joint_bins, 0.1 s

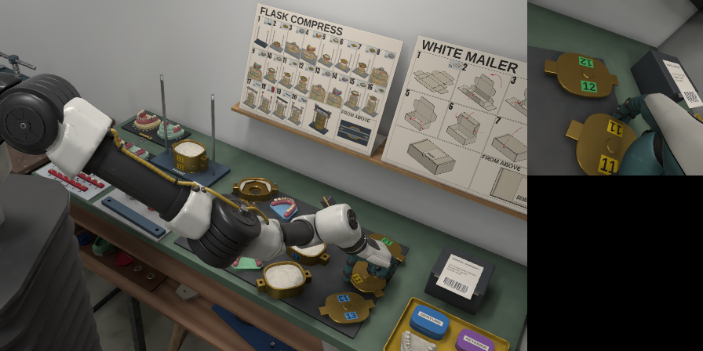R joints -12 55 54 27 -36 66, 231 -767 24, 0 0 -100, 30 -95 0, 79, tips 15 1 125, 24 94 125, 7 96 125, -9 40 58, -21 40 53. Torso joints 452. Base. Camera -635 -529 934, 80 2 -59, 5 -100 5

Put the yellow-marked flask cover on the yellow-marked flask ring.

124 131 133 130 126 131 170 128 128 128 128 128 128 128 128 128 128 128 128 128 129 127 128 128 128 128
